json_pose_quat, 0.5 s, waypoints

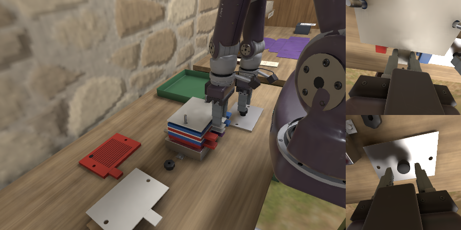R 295 -257 878, -1 0 -100, 1 -100 0, 50. L 313 -51 935, -1 0 -100, 0 -100 0, 25. Base. Camera 109 478 1324, 49 -67 -56, -83 -55 -6
{"right": {"position": [0.295, -0.257, 0.878], "rotation": [0.001, -1.000, -0.004, 0.006], "gripper": 0.050}, "left": {"position": [0.313, -0.051, 0.935], "rotation": [0.002, -1.000, -0.001, 0.004], "gripper": 0.025}, "base": [0.000, 0.000, 0.000]}

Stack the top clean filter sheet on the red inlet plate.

{"right": {"position": [0.294, -0.257, 0.878], "rotation": [0.000, -1.000, -0.002, 0.005]}, "left": {"position": [0.334, -0.028, 1.003], "rotation": [0.000, -1.000, 0.001, 0.003], "gripper": 0.020}}
